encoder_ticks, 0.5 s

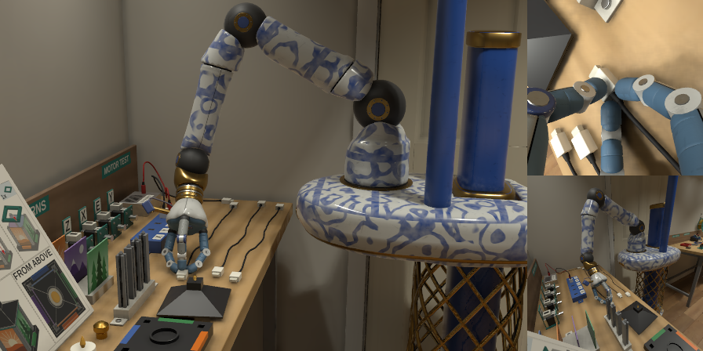R joints 3 54 11 112 66 40 24, 438 226 13, -11 70 -71, 11 -70 -71, 11, tips 0 -16 147, 11 2 145, -12 3 145. Torso joints 583. Base. Camera 66 1374 510, 17 -95 -25, -98 -18 0
2077,2665,2176,3320,2797,2501,2327,11,0,-16,147,11,2,145,-12,3,145,583,0,0,2048

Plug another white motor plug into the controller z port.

2076,2673,2177,3315,2795,2503,2325,6,0,-20,146,-7,0,137,5,0,138,583,0,0,2048
